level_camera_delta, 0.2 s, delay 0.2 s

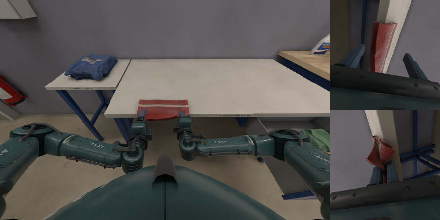R 81 426 379, -1 22 98, -1 98 -22, 10. L -94 400 318, 0 32 95, -1 -95 32, 91. Base. Head 0 46. Camera 1257, 0 72 70, 100 0 0

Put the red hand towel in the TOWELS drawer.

R500501500500500500495 L501537504511500500500 B500500500 E500500
